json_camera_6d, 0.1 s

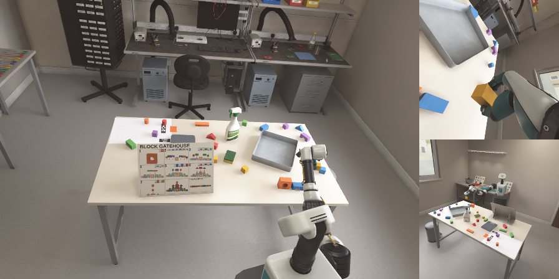R 619 153 1624, 24 78 57, 16 -61 77, 31, tips 15 22 124, 24 68 125, 6 67 125, -10 43 56, -22 42 51. Base. Camera 1256, 10 -77 -63
{"arm": {"position": [0.619, 0.153, 1.624], "rotation": [-0.958, 0.095, 0.272, 0.159, -0.615, 0.773], "gripper": 0.031, "thumb": [0.015, 0.022, 0.124], "index": [0.024, 0.068, 0.125], "middle": [0.006, 0.067, 0.125], "ring": [-0.010, 0.043, 0.056], "little": [-0.022, 0.042, 0.051]}, "base": [0.000, 0.000, 0.000]}

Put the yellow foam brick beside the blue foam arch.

{"arm": {"position": [0.623, 0.193, 1.667], "rotation": [-0.967, 0.151, 0.207, 0.065, -0.637, 0.768], "gripper": 0.016, "thumb": [0.015, 0.034, 0.121], "index": [0.023, 0.063, 0.124], "middle": [0.006, 0.060, 0.123], "ring": [-0.011, 0.043, 0.056], "little": [-0.022, 0.042, 0.051]}, "base": [0.000, 0.000, 0.000]}
